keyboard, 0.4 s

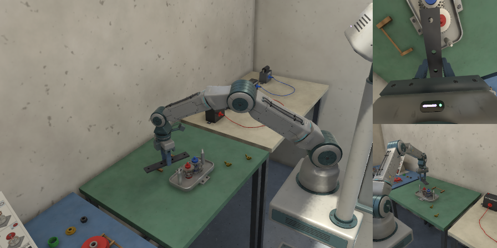R -151 839 1131, 0 100 -1, 50 -1 -87, 35. Base. Camera 970, -4 50 86, 100 7 0

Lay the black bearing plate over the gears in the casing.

> d32 f4 w31 q15 x35
